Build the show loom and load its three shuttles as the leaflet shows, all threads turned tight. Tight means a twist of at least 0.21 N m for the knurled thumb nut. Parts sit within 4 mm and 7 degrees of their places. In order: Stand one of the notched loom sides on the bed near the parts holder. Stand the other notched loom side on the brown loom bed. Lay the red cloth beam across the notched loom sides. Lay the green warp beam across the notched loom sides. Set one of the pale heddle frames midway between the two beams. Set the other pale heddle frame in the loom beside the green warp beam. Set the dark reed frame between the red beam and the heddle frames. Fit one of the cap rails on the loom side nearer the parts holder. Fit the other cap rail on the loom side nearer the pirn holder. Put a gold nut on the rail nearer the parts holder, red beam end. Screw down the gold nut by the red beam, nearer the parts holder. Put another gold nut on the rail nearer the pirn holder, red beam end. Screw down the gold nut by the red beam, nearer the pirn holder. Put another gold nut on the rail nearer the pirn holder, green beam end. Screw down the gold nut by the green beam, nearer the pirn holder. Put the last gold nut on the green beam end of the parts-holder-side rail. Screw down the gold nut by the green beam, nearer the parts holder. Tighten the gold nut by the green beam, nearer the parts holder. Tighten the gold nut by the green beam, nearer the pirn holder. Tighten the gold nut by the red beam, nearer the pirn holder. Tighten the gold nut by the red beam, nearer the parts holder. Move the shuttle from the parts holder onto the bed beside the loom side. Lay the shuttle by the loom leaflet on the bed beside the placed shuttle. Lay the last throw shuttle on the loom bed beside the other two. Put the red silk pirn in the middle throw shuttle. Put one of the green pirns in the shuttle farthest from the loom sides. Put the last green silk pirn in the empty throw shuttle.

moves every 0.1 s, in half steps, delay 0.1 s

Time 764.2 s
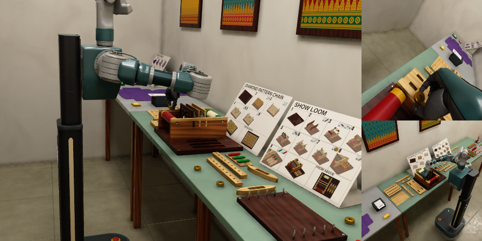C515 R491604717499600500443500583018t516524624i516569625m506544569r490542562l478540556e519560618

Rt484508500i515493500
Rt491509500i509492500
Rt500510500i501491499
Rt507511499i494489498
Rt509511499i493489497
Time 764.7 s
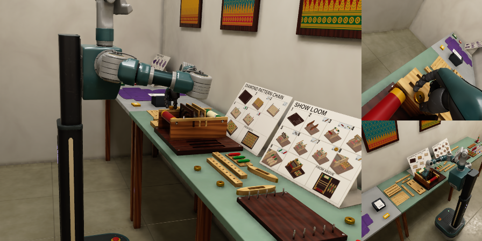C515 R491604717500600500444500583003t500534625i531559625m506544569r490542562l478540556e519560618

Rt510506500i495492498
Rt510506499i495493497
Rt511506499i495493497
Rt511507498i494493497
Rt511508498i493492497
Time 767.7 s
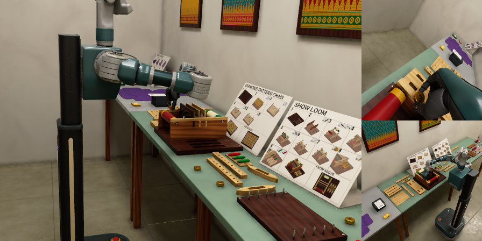C515 R491604717499600500443500582012t516528625i515565626m506544569r490542562l478540556e519560618

Rt501496499i500504499
Rt497497500i503502500
Rt490500500i509500500
Rt484505500i514496500
Rt485508500i514493500
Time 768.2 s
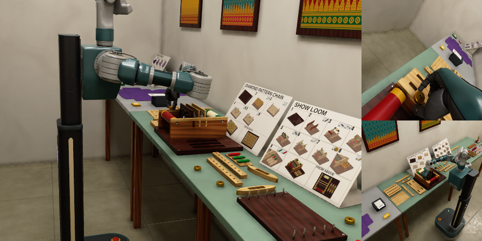C515 R491604717500600500444500583017t510524625i521568626m506544569r490542562l478540556e519560618

Rt492509500i507492500
Rt501510500i499490499
Rt508512499i494488497
Rt509511499i494489497
Rt510507500i495493498
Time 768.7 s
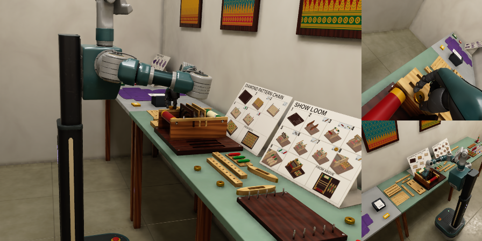C515 R492604717500600500444500583002t501535625i529558626m506544569r490542562l478540556e519560618

Rt510506499i494493497
Rt511506499
Rt511507498i493493497
Rt512508497i493492496
Rt512509497i493492497
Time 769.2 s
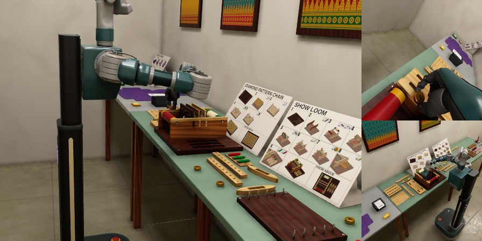C515 R491604717499600500443500582008t506531625i524562626m506544569r490542562l478540556e519560619

R498500501t511511497i494490497
Rt509512497
Rt508512497i499489497
Rt503498500i499502500
Rt502495499i499505499
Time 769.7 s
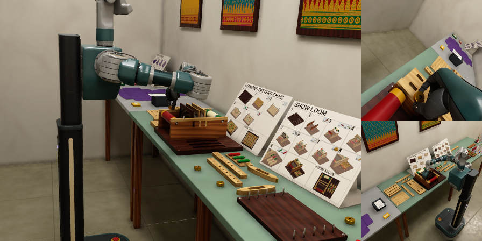C515 R492604718499600500443500582011t516529625i515565626m506544569r490542562l478540556e519560619

Rt499495499i500504499
Rt492498500i506502500
Rt486502500i513498500
Rt484507500i515494500
Rt489509500i510492500
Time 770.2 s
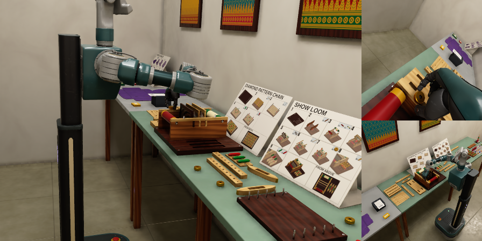C515 R491604717499600500444500583016t506525625i525568626m506544569r490542562l478540556e519560618

Rt497510500i502491500
Rt506511499i496489498
Rt509512499i493488497
Rt510506499i495492497
Rt510506499i495492497
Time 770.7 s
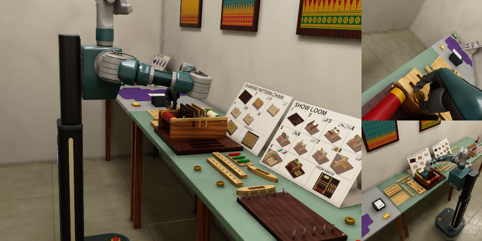C515 R491604717499600500444500583002t501535625i529559626m506544569r490542562l478540556e519560618

Rt511506499i495493497
Rt511507499i493493497
Rt512507498i493493497
Rt513508497i493492496
Rt512510497i494490497
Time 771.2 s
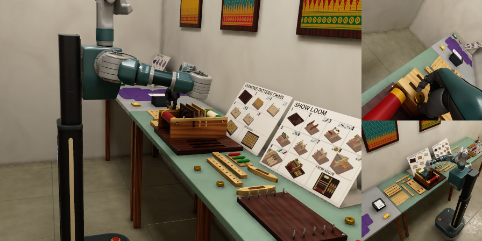C515 R491604717499600500443500582009t507530625i523563626m506544569r490542562l478540556e519560619

Rt511511497i495489497
Rt509512497
Rt504500500i498501500
Rt503496499i499503499
Rt501496499i499504499
